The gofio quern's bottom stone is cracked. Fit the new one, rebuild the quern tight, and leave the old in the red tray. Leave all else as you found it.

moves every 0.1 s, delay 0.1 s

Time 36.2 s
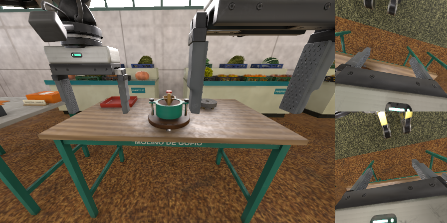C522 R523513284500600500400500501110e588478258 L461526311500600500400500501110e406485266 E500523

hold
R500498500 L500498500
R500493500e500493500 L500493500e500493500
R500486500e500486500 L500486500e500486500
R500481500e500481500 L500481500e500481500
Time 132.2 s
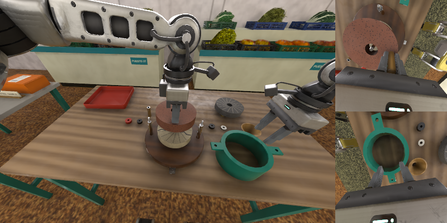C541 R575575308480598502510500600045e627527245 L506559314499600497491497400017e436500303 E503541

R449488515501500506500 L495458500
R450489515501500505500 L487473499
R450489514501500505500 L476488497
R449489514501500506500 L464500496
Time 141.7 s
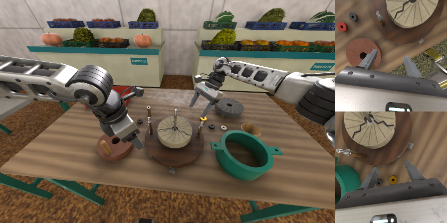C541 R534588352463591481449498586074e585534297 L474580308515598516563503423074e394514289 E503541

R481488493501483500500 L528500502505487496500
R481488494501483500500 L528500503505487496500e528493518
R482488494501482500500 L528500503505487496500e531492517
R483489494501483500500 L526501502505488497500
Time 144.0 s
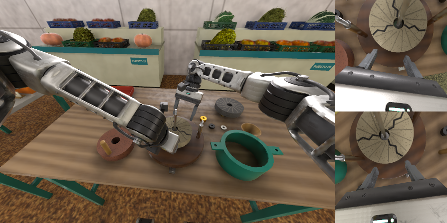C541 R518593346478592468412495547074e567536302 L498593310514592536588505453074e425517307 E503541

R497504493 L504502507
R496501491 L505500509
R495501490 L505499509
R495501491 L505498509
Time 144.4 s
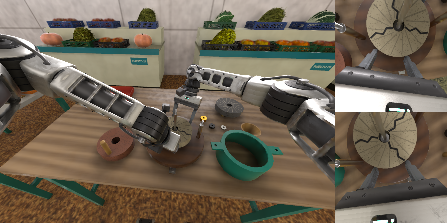C541 R516596344478592468412495547074e569538302 L499595312514592536588505453074e426518307 E503541

R495501489 L505498511
R493501487 L506498514
R492502486 L506498515
hold
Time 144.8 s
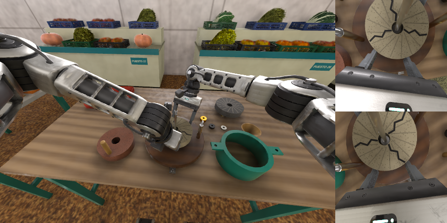C541 R516596343478593471413495549074e572537301 L500595313513593533587505452074e427518308 E503541

hold
R491494486 L506490515
R491484486 L507481515
R491471486 L507467515
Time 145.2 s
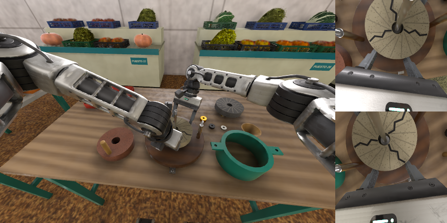C541 R516596343479594472413495549074e572537301 L500595313513594532587505452074e427518308 E503541

R491464486 L507459515e496477493
R491461486 L507456515
R490461486e497481500 L506456515
R490461486 L505455515
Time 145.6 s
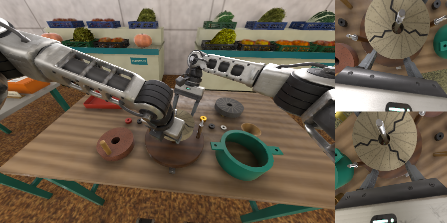C541 R516582342479594472413495549075e573530301 L500581313512594531587505452074e425510305 E503541

R489461486495497503500 L505455515
R490462486 L505457515
R490464486 L505460514
R491472485495500503500 L504468515507502496500
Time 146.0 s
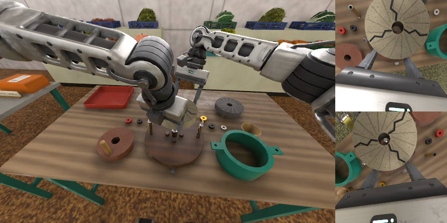C541 R516567342479594472413495549075e572522301 L500567313512594531587505452074e422502301 E503541

R492482485495504503500 L502478516507506496500
R493490484495508503500 L501487517506510496500
R494495483495511503500 L500492517505513496500e485504496
R494497482496513504500 L500494518505515496500
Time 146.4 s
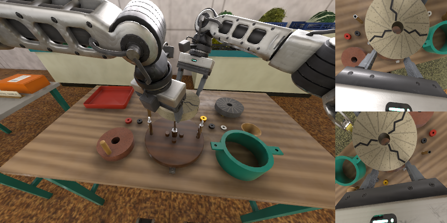C541 R518557342476594474418495558075e575518299 L499557314515594530582505443074e418501299 E503541

R493497481496515504500 L501494518506517496500
R492497481496515504500 L502494517505517495500
R491497481496516505500 L503494517505517495500
R490496482497516505500 L504494517505518495500
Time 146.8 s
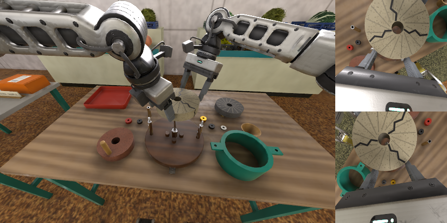C541 R521558339471594480433495574075e584518296 L496557317522594526568505426074e411505298 E503541

R489496482497516505500 L505494516504518494500
R488496482497516505500 L506495515504518494500
R487496483498516506500e515496490 L508495514504518494500
R487496483499516506500 L509495513503518494500
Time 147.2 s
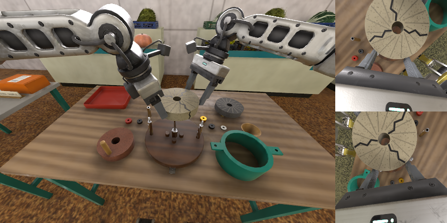C541 R523558335467594490459496591075e593517292 L493557321529594518542504410074e406510297 E503541

R486495484499517506500 L510495512503518494500
R485495485499517506500 L511495512502518493500
R484495486499517506500 L512495511501519493500
R484495487500517506500 L513496509501518494500
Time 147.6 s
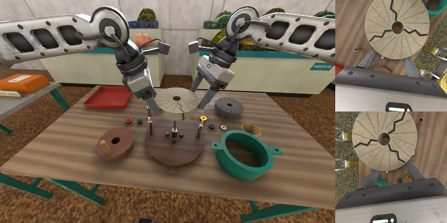C541 R524557331466594499485496599075e599514286 L491557325533594510516504401074e405514297 E503541

R484495488501515507500 L515496507501517494500
R484495492501509507500 L515496503501511494500e506501504
R484495496 Le503500502
L515496498
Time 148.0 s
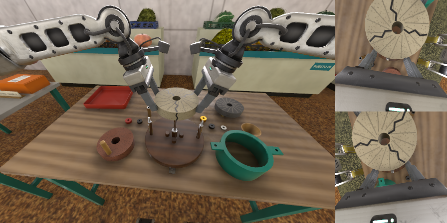C541 R524557327466594506507496600075e602513283 L491557329534594502494504400074e406516299 E503541

hold
B499500501
B496500506
B489500516
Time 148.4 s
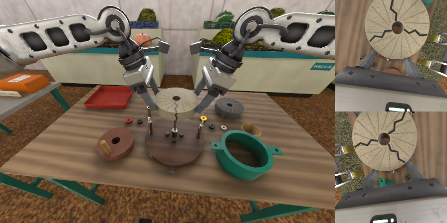C541 R524557327466594507508496600075e603513283 L491557329534594502493504400074e407516299 E503541

B481500528
R483494497 B474499539
R482495497 L514495496 B468498549
L514496497 B462498558
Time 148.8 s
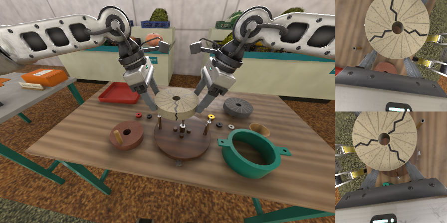C541 R524557327466594507508496600075e604513283 L491557329534594501493504400074e408516302 E503541

B457498566
R483495497 B454497572
B451496575
B450496577
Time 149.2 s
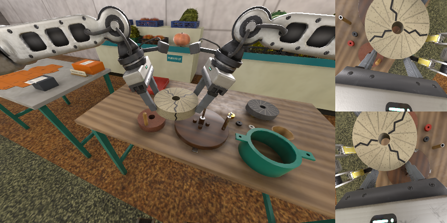C541 R524557327466594507508496600075e605513283 L490557329534594501493504400074e409516304 E504541

R484495498 L515495496 B449496577
B451497576
B453497573
B456497568
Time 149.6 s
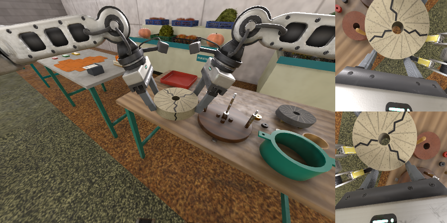C541 R524557327466594507508496600075e604513283 L490557329534594502493504400074e409516304 E503541

B460497561
L517496497 B466498553
R486496499 B472499543
B479500532
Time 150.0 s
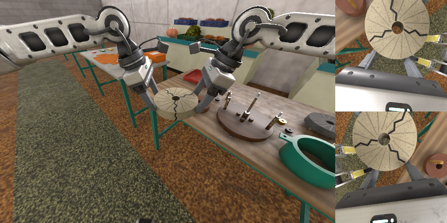C541 R524557327466594507508496600075e603513283 L490557329534594502493504400074e408516302 E503541

B487500521
B494500510
R486497499 L517497499 B502500504
B511500505
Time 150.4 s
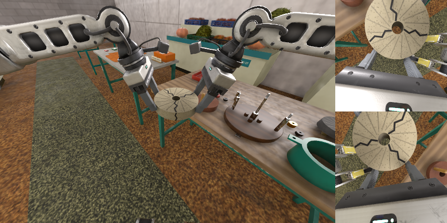C541 R524557327466594507508496600075e602513283 L490557329534594502493504400074e406516299 E503541

B521500510
B530500515
B538501519
R484496499 L515496498 B545501523
